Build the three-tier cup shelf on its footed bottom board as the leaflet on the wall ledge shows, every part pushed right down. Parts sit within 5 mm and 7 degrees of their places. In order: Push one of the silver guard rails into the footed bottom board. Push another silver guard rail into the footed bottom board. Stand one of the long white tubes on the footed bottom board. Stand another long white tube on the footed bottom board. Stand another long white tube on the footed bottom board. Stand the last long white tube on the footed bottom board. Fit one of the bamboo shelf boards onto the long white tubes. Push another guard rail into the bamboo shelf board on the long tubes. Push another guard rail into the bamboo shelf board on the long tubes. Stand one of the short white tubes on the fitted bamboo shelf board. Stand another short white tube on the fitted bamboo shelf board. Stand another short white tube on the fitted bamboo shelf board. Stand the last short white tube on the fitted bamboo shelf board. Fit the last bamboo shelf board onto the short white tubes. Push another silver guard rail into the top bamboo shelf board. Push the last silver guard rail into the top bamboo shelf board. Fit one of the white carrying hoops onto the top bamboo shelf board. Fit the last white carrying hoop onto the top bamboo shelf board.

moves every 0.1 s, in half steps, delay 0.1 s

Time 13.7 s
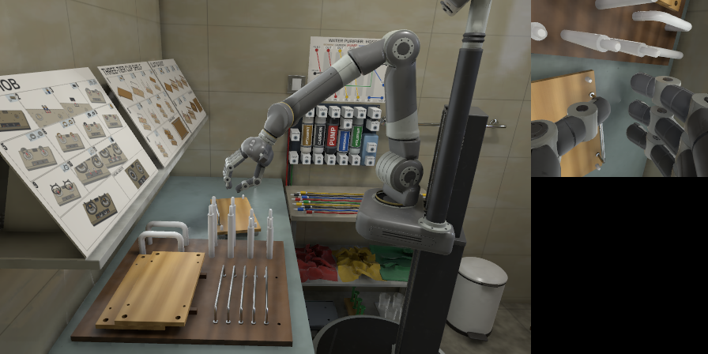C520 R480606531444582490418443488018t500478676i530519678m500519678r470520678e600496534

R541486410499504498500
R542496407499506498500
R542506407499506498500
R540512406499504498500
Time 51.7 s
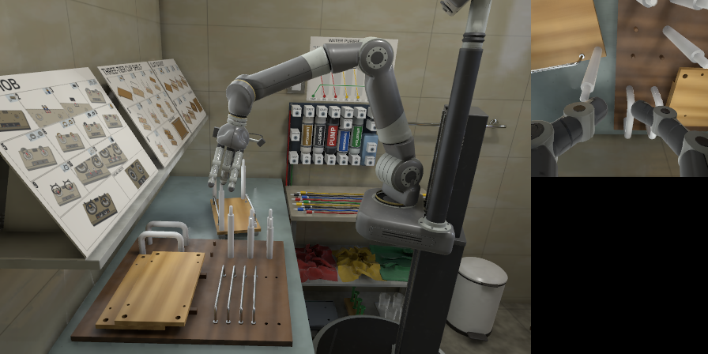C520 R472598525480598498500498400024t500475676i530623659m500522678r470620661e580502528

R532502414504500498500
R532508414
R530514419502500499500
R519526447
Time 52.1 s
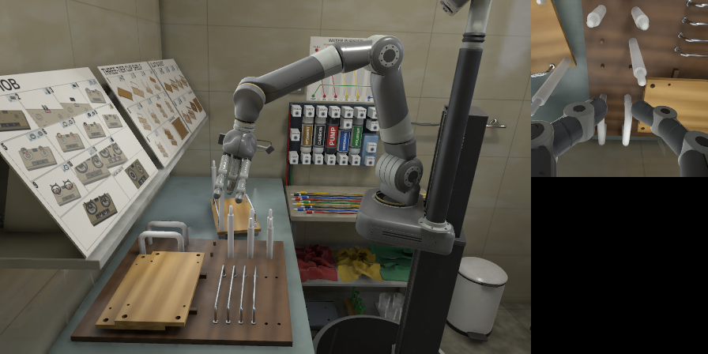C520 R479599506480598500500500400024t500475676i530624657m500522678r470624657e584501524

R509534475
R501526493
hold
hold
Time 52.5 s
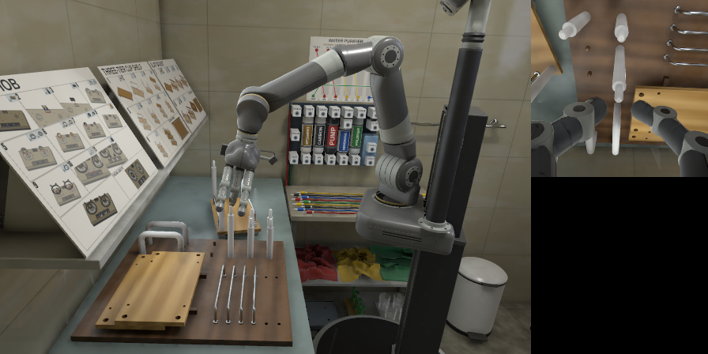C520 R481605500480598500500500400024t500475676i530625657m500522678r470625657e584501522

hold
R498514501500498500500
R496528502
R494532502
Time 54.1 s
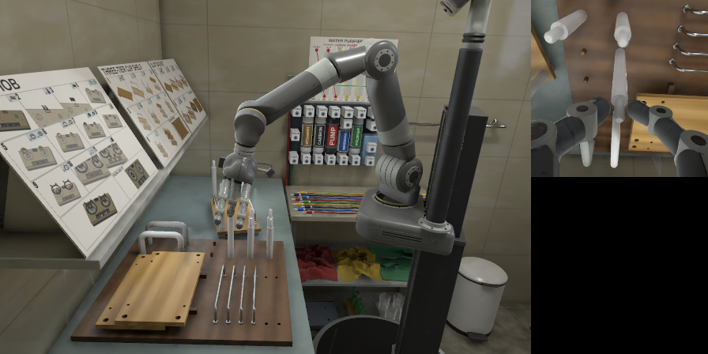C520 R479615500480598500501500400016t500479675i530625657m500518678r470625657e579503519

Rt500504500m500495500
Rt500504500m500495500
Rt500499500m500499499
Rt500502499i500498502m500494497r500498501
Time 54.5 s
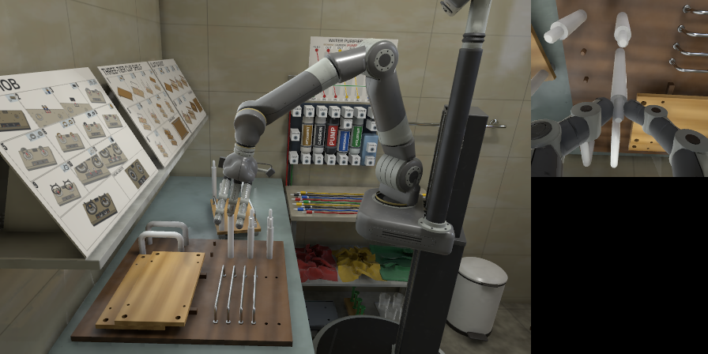C520 R479614500480598500501500400008t500482676i530625657m500514679r470625657e579503519

Rt500506497i500495505m500489495r500495505
R500496500t500509496i500493506m500486494r500493506
R500472500i500492506r500492506
R500448506i500492506r500492506
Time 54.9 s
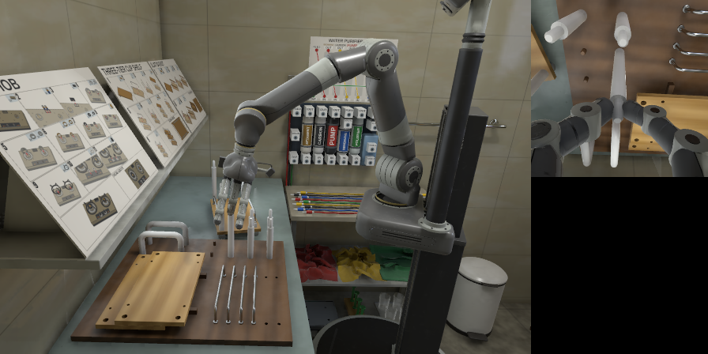C520 R479614500480598500501500400006t500483675i530619662m500512677r470619662e580503519

R502444536498500501500i500492506r500492506
R505456567i500492505r500492505
R519470585498500501500i500492505r500492505
R534478590498500501500i500492505r500492505
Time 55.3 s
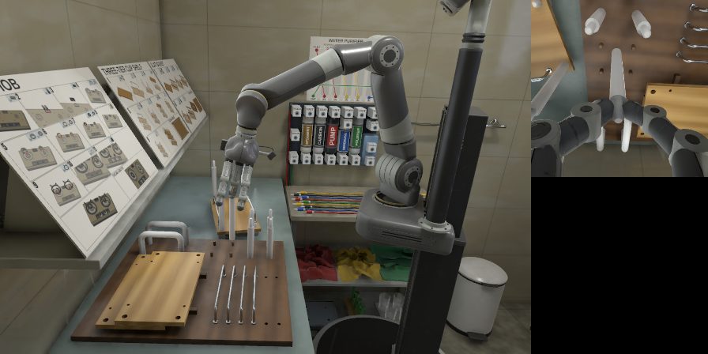C520 R480603510479598499501499400006t500483675i530609669m500512677r470609669e585501524

R545480590497500499500i500492505r500492505
R547482589497502499500i500492504r500492504
R545480590
R543480586499500498500i500496502r500496502
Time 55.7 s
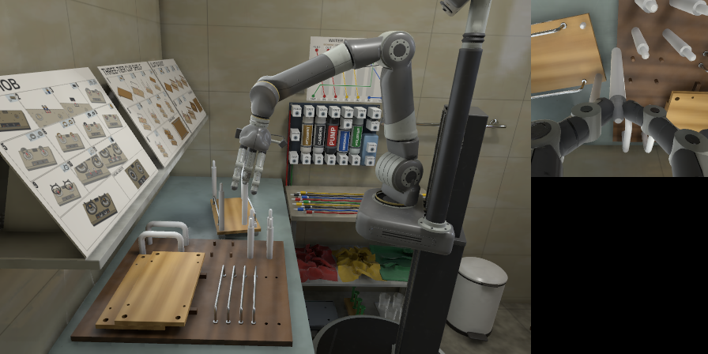C520 R489599530479598497501497400006t500483675i530599674m500512677r470599675e595497532

R537496576i500496502r500496501
R528514560
R515530533
R505536511
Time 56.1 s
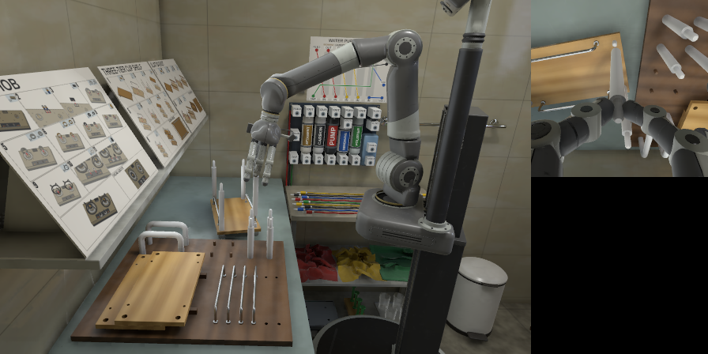C520 R497599545479598496501496400006t500483675i530595676m500512677r470594676e603496536

R500526500
R499508498499500498500
R500498500
hold
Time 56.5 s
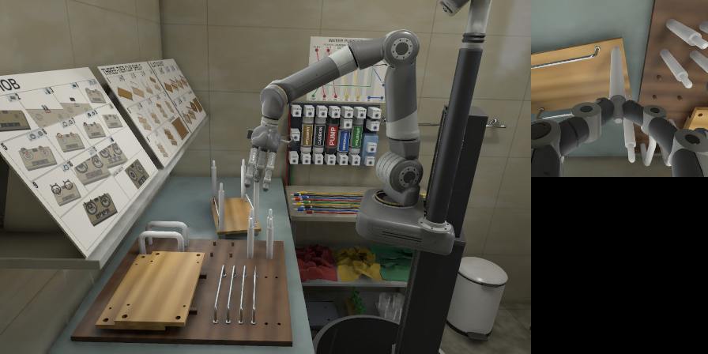C520 R497603546480598496501496400006t500483675i530595677m500512677r470594676e601496536

R500502500
R501508497
R501518497501502502500
R499522498
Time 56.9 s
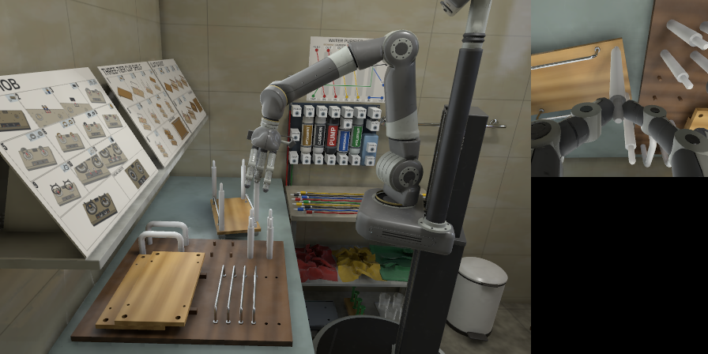C520 R497605545480598496501496400006t500483675i530595677m500512677r470594676e600496535

R500524500
R500524500
R500522500
R500512500
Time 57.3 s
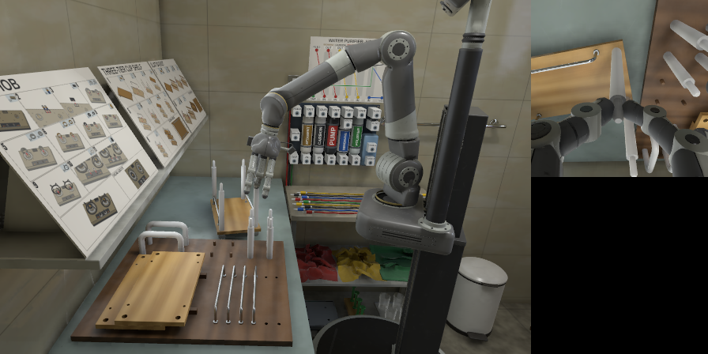C520 R497610545480598496500496400006t500483675i530595677m500512677r470594676e598497535

R501504502
hold
hold
R500500500t500506498m500491496
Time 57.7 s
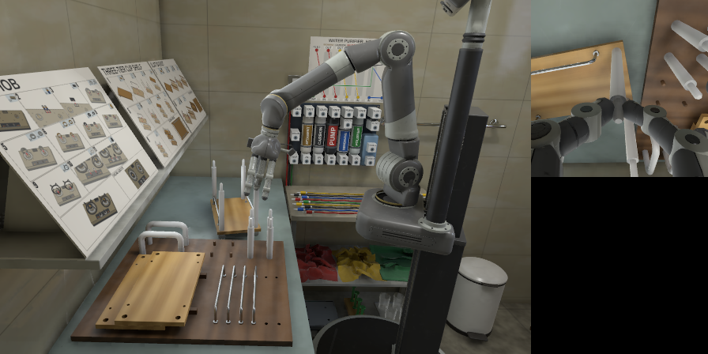C520 R497611545479598496500496400006t500483675i530595677m500512677r470594676e597497535

Rt500502499m500497499
Rt500499500m500501500
Rt500498500m500502500
R500500500t500497500m500503500
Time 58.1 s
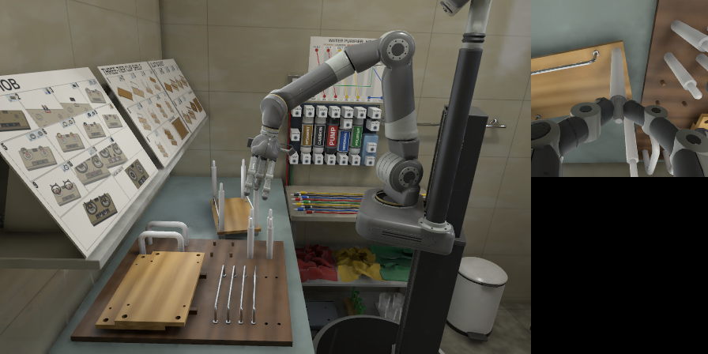C520 R497611545480598496500496400008t500482675i530595677m500514678r470594676e597497535

R500494500t500496500m500504500
R501468497t500494500i500515492m500507500r500514493
R503444490498504501500t500496501i500520488r500517491
R505444464495516504500i500521487r500521488
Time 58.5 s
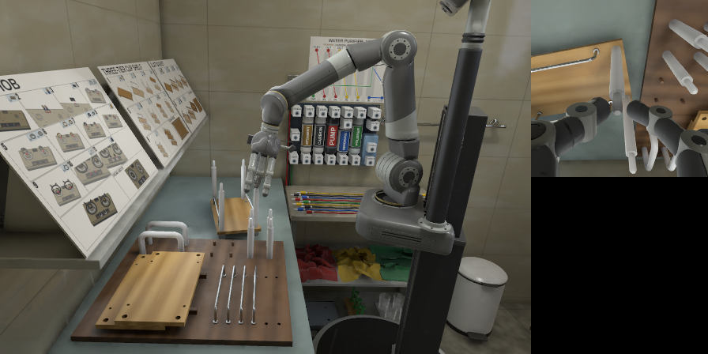C520 R497606545479598496500496400018t500477675i530602673m500519677r470601673e599496535

R504458436493526509500t500499501i500516489m500502501r500514491
R504470421493530509500i500511492r500512491
R506476418491532510500i500506495r500508493
R503482417489532511500i500503497r500506495
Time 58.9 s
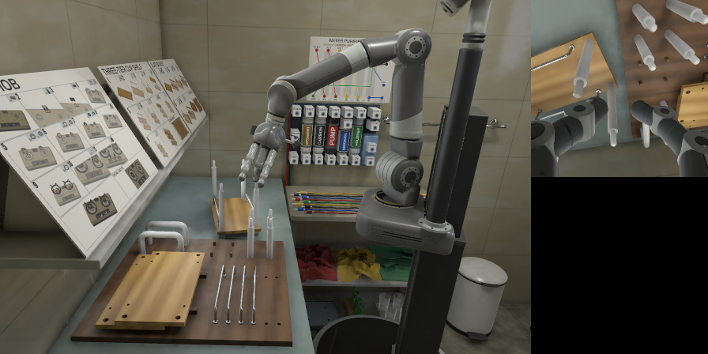C520 R498597531472596496480490402023t500476676i530623659m500522678r470620661e608495536

R499486416489532511500
R490490416489534509500i500502498
R483496416489534509500i500504496
R478502414489532509500
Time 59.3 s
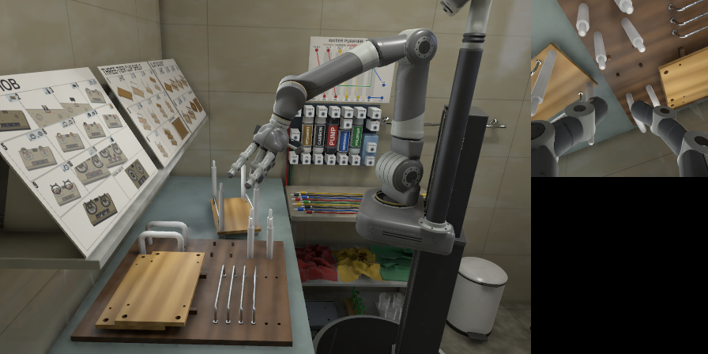C520 R497594512464593497457481412023t500476676i530622660m500522678r470625657e612495535

R475504413486532508500
R470510415484532509500
R462514418484532509500
R459520420485532506500
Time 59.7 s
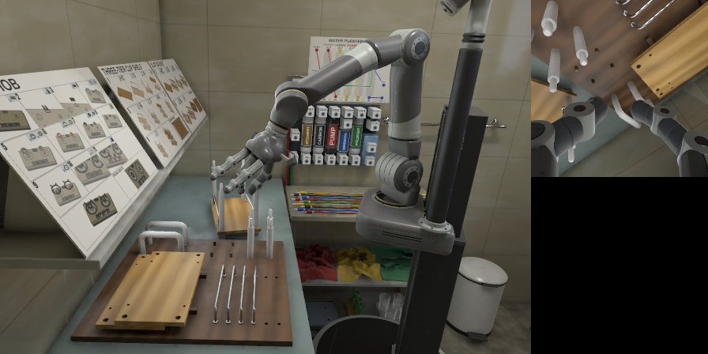C520 R490596493458591498438469428023t500476676i530622660m500522678r470624657e605496531

R454524424485530506500e446514457
R450530430483530507500
R446534436483532505500
R442540442483532505500
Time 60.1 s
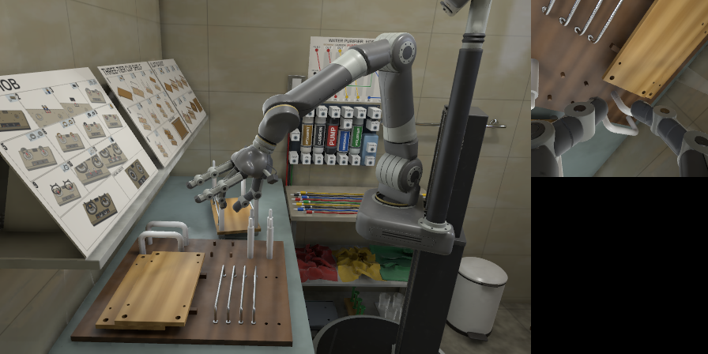C520 R480602476454589498424460449023t500476676i530622660m500522678r470624657e592499522

R436544444483532505500
R434546445484532504500
R433548447484530504500
R428552451484530504500
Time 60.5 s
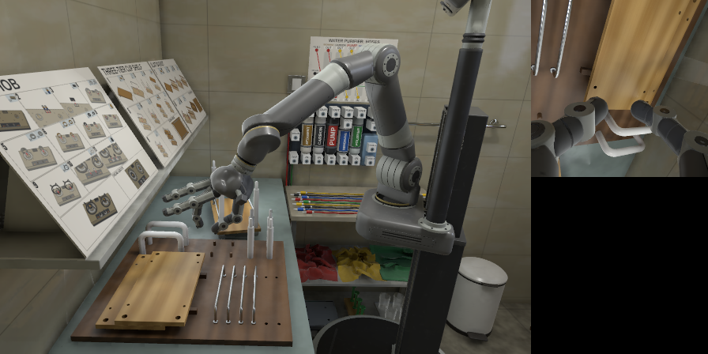C520 R466611463452588499415453475023t500476676i530622660m500522678r470624657e578507509

R424552457484528504500
R421554465486522503500
R417556477491514504500
R414556490495508504500
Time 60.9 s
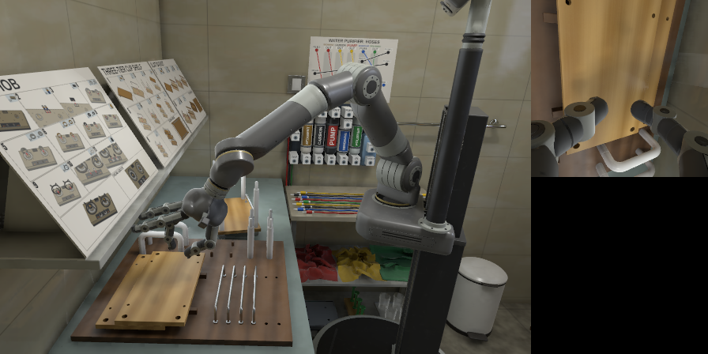C520 R449623453451587500413451496023t500476676i530622660m500522678r470624657e563520497

R416556500
R428548503
R444534505
R469516504
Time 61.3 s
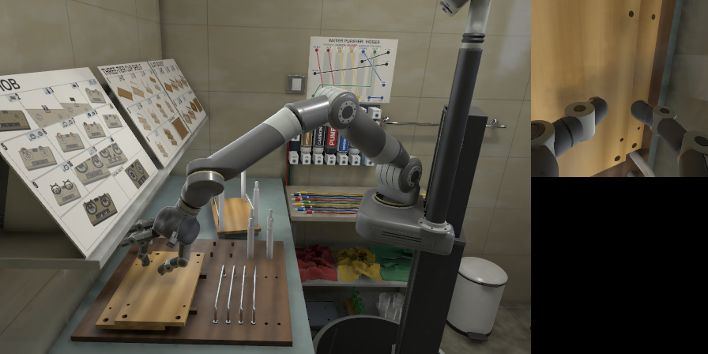C520 R432635452450587500413450499023t500476676i530622660m500522678r470624657e549535493

hold
hold
hold
hold
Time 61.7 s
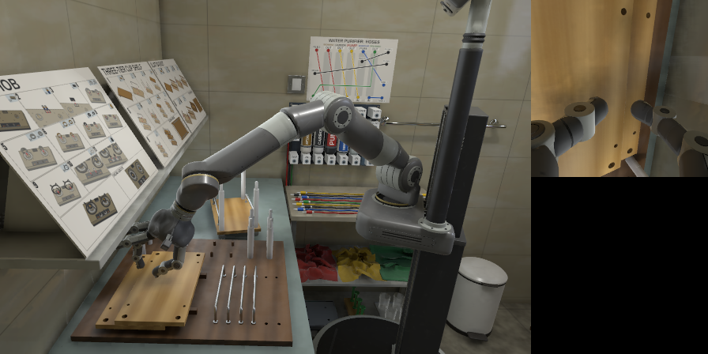C520 R430636453450586500414450499023t500476676i530622660m500522678r470624657e547539493

hold
Rt500504501i500499500m500500501r500495504
Rt500519502i500476517m500497504r500471521
Rt500544497i500439529m500494508r500430533
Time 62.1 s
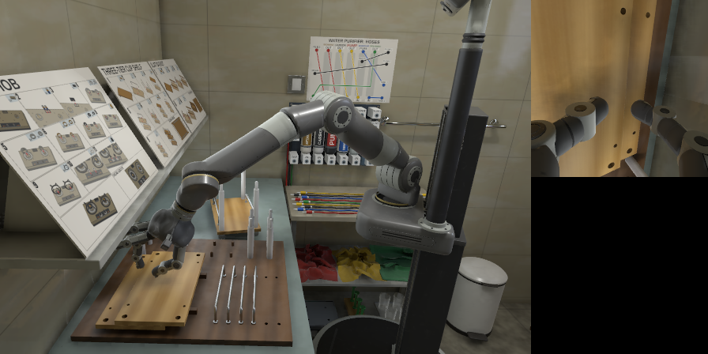C520 R430636453450586500414450499022t500478676i530619662m500522679r470621660e547539493

Rt500563484i500416526m500491508r500406527
Rt500557478i500423513r500417512
Rt500539480i500451502m500490501
Rt500528480i500475498m500483499r500478498
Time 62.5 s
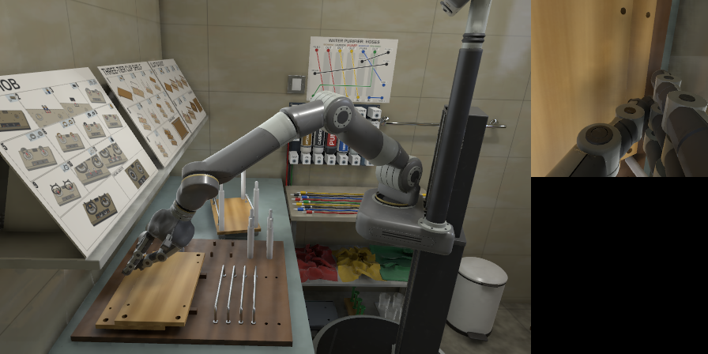C520 R430636453450586500414450499000t500521676i530531692m500535691r470526691e547539493

Rt500521485i500489498m500482500r500491499
Rt500517487i500497499m500480500
R487506501t500517485i500499499m500481500
R465516499t500519483i500499499m500485500
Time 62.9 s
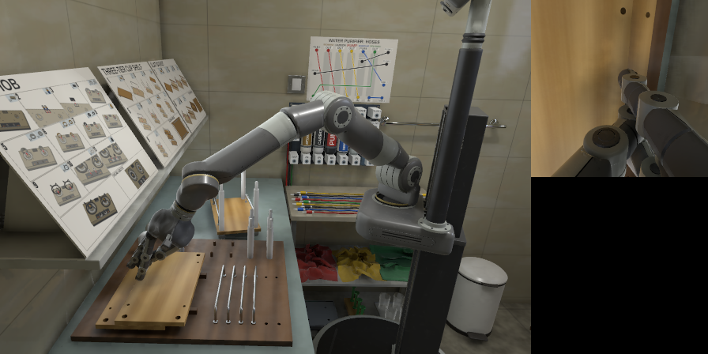C520 R429636453449586500414449499000t500523675i530506688m500541692r470512689e547538493

R455528501499502498500t500520482i500507501
R464534502t500520482i500509502m500487500
R486530502t500522480i500510502
R504522500t500522480m500488500
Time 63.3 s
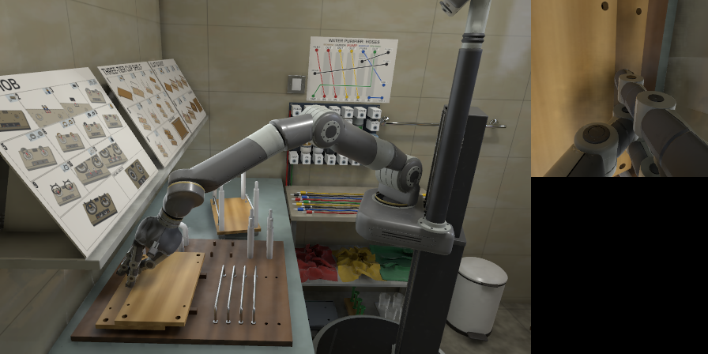C520 R421642453451587500413451500000t500522674i530504688m500540692r470512689e540548493

R522512500t500518483i500507501
R535506501t500520480i500506501m500487500
R539502501t500519482m500488500r500501500
R537496500t500517484i500503500m500489500r500501500
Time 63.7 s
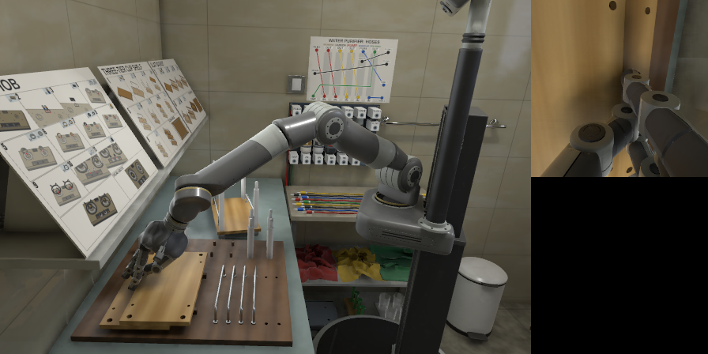C520 R426644453450586500414450500000t500522672i530510689m500540692r470512689e542546492

R528484500500500496500t500516485i500504499
R522464500501500491500t500515486m500490500r500499499
R524462501501500482500t500516486i500504499m500491500
R533474502501500471500i500502501r500499500
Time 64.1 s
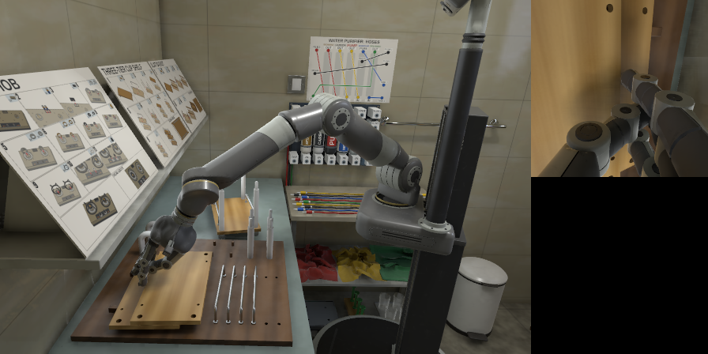C520 R432639453454589500411454500000t500522672i530511688m500541692r470512689e546540493

R539488501501500465500t500516487i500498500m500491499
R543492500500500463500i500498500
R541492501499500466500i500499500m500489499
R535492501500500472500t500516488m500487498
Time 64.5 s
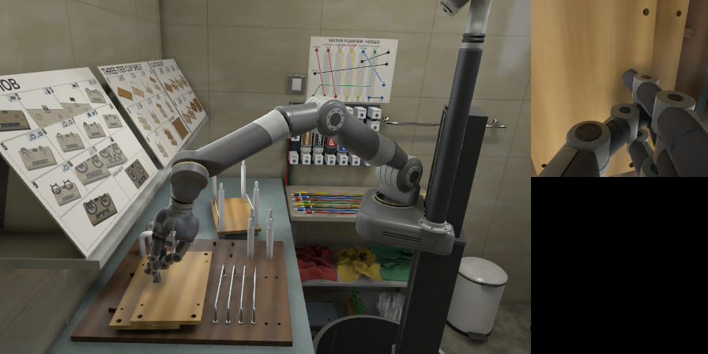C520 R442637453477597500403477500000t500521672i530511688m500541692r470512689e543542496

R522496502499500481500t500517488
R511498500m500491498
Rm500487498
Rt500511490m500483498
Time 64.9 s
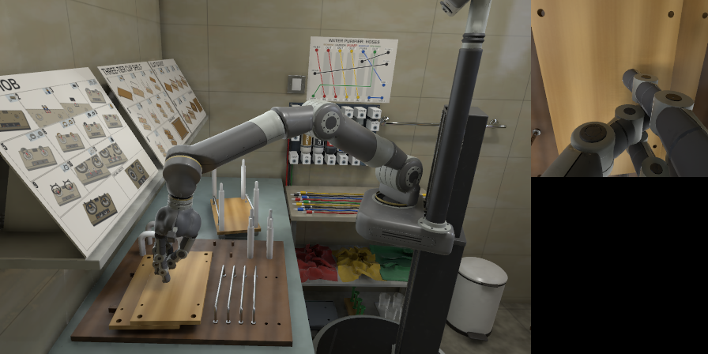C520 R446636453487599500401487500000t500527669i530512689m500541690r470511689e540544497

Rt500512489m500484499
Rt500506493i500506501m500496500r500506501
Rt500475511i500534502m500518500r500534502
R500500500t500429520i500573492m500553488r500573492
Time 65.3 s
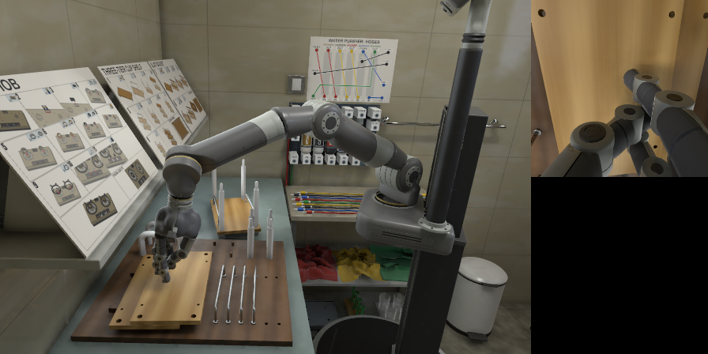C520 R446636453487599500401487500000t500526669i530515690m500542690r470515690e540545497

Rt500391510i500586478m500571474r500587478
Rt500378481i500570473m500560471r500570473
Rt500412472m500534479r500539479
Ri500518488m500515489r500516489
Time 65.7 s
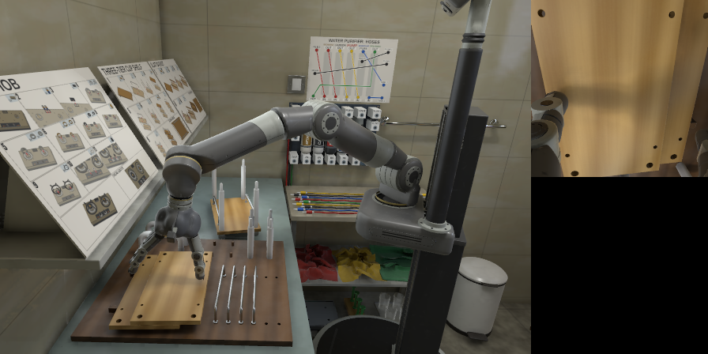C520 R446636453487599500401487500152t500414679i530605671m500612667r470605671e540545497

Rt500475482i500509492r500510492
Rm500502498
Rm500499500
Rt500497497
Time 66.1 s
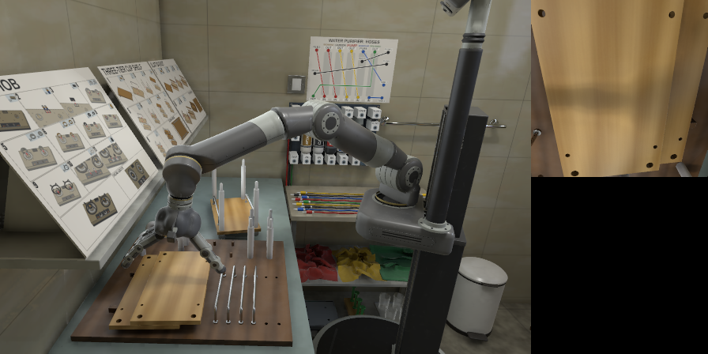C520 R446636453487599500401487500152t500379657i530617661m500621660r470618661e540545497

Rt500499498
hold
Rt500500499m500499500
Rt500501500
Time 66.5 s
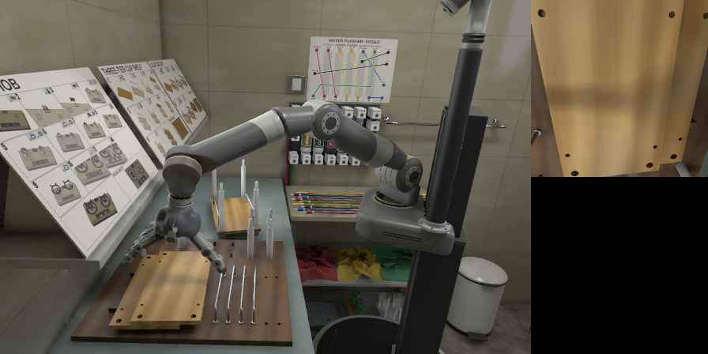C520 R446636453487599500401487500152t500378656i530617661m500620660r470619660e540545497

Rt500502500
Rm500500499
hold
Rt500507506i500494503m500494502r500494503
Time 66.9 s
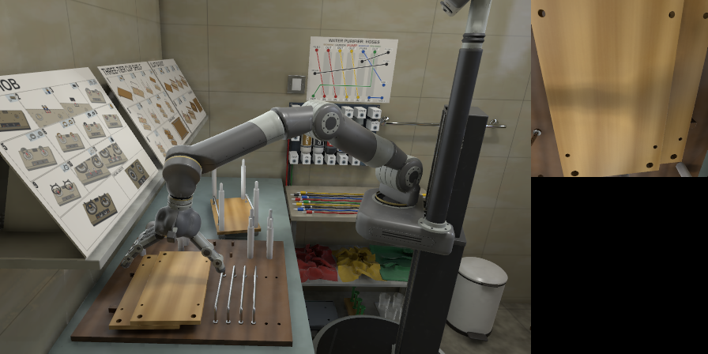C520 R446636453487599500401487500152t500381656i530617661m500618660r470619660e540545497

Rt500512510i500487508m500487508r500487508
Rt500512511i500487509m500487509
Rt500512509i500489508m500488508r500490507
Rt500513509i500489508m500488508r500487509
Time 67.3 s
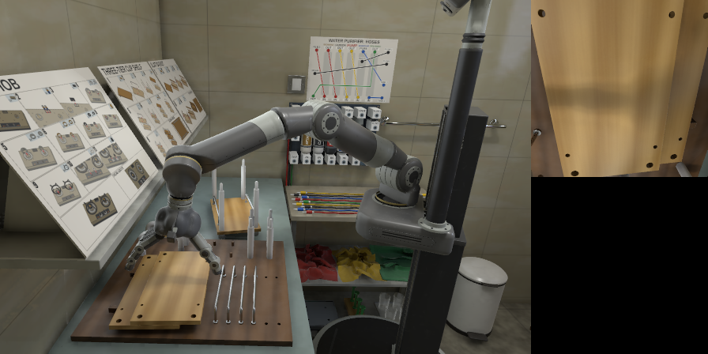C520 R446636453487599500401487500152t500390665i530605668m500606668r470607667e540545497

Rt500508505i500490507m500489507r500488508
Rt500505503i500495503m500497502r500494503
Rt500504503i500496502m500497502r500496502
hold
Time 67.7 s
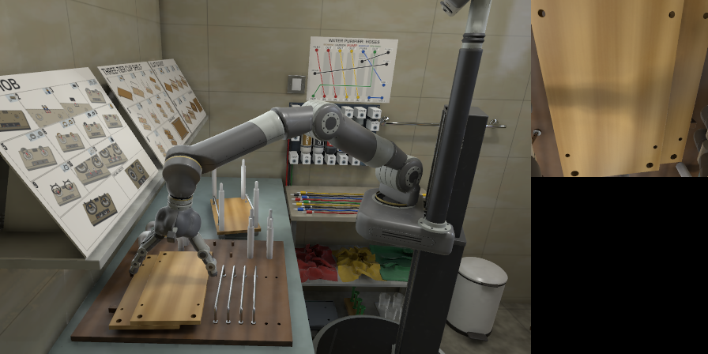C520 R446636453487599500401487500152t500400671i530596675m500596674r470596675e540545497

Rt500499500i500499500m500501500r500502500
Rt500504502i500497501m500498501r500499501
Rt500503501i500501500m500501500r500500499
R501502502501498497500i500501500m500498501r500497501
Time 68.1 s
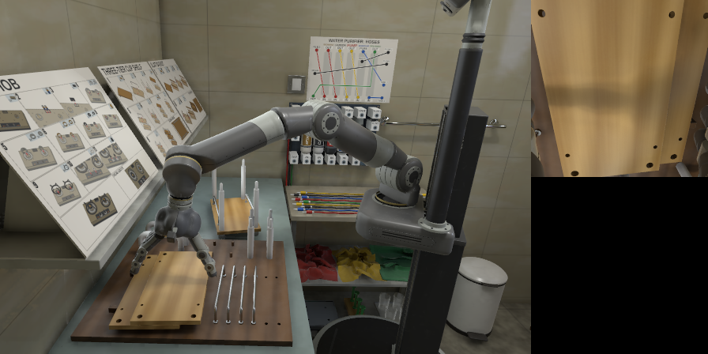C520 R446636453487599500401487500152t500402673i530593676m500595675r470596675e540545497

R502516504500496496500r500499501
R503528503500494494500i500499500
R503530503500494494500
R502528504500496496500
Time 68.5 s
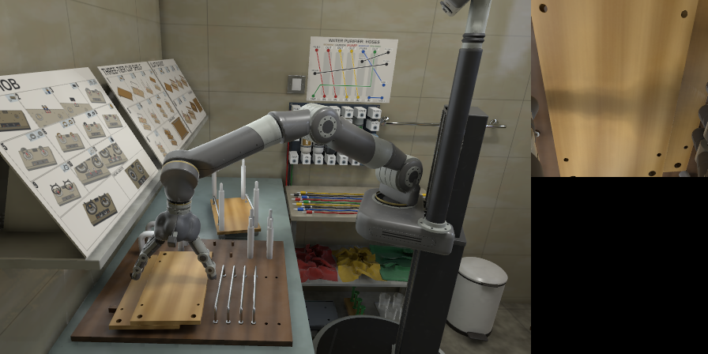C520 R447640453491600500400491496152t500404674i530594676m500594676r470595676e539547497

R502528504
R501524502
R501522502
R500522500
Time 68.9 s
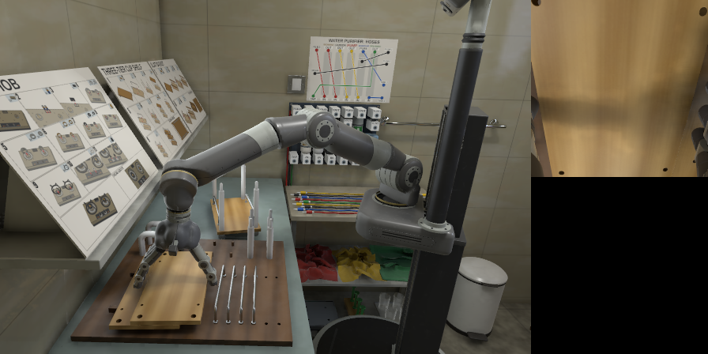C520 R447646454493600500400493495152t500404674i530594676m500594676r470594676e537550497

R500514500
hold
hold
hold
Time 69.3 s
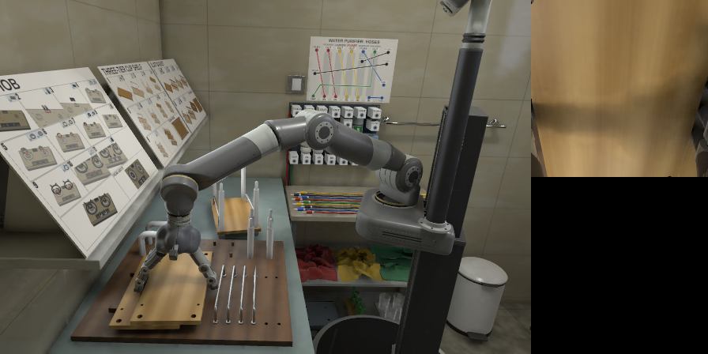C520 R447648454492600500400492495152t500404674i530594676m500594676r470594676e536551497

Rt500504502i500498502m500496502r500493502
Rt500511502i500491502m500489502r500486502
Ri500489502m500489502r500488501
Rt500497499i500493501m500493501r500499501
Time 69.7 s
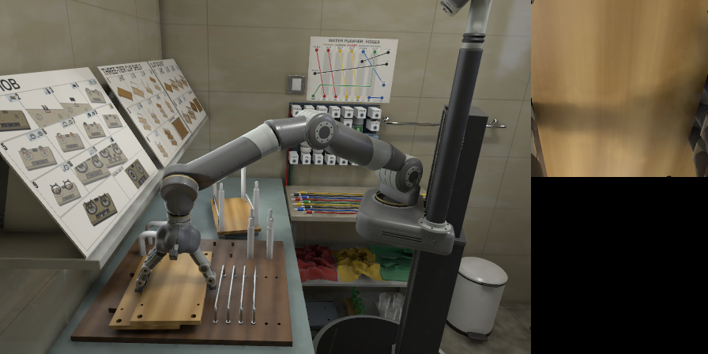C520 R447648454492600500400492495152t500408675i530589677m500589677r470588677e537551497

Rt500508504i500497502m500496502r500495502
Rt500520508i500493504m500492504r500490504
Rt500532509i500488505m500487505r500484505
Rt500532509i500485505m500484505r500483505
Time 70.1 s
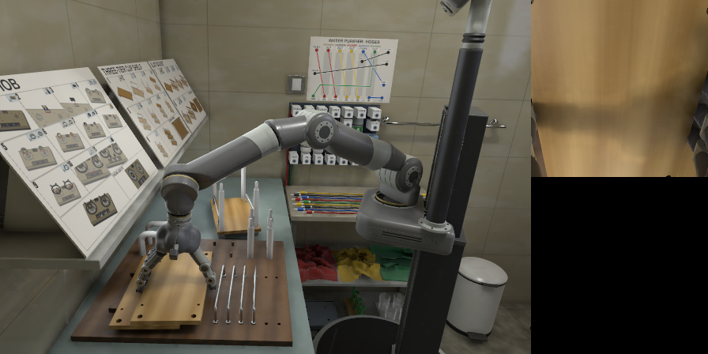C520 R447648454492600500400492495152t500408675i530588678m500588678r470588677e537551497

R500498500t500531508m500483505r500482505
R503482501
R509460501
R528436504
